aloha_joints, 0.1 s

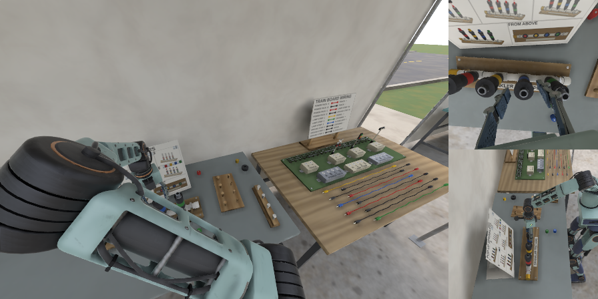R joints -68 46 -52 101 44 55 159, 464 260 160, 1 1 -100, 33 -95 -1, 69. Torso joints 406. Base. Camera 1 106 754, 74 -27 -62, -34 -94 0
[-1.179, 0.798, -0.903, 1.755, 0.765, 0.966, 2.772, 0.50, 0.406, 0.000, 0.000, 0.000]

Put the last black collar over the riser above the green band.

[-1.202, 0.775, -0.946, 1.745, 0.746, 1.011, 2.773, 0.50, 0.406, 0.000, 0.000, 0.000]
